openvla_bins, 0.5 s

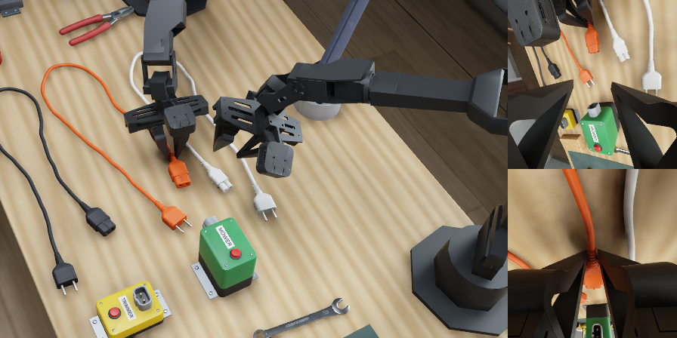R -154 -26 1298, 5 83 56, 91 -26 31, 12. L -41 -30 1137, -53 48 69, 84 22 49, 44. Camera 1039, 10 -61 -79

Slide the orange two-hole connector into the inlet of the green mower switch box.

130 127 124 131 134 123 22 126 128 130 130 123 126 171
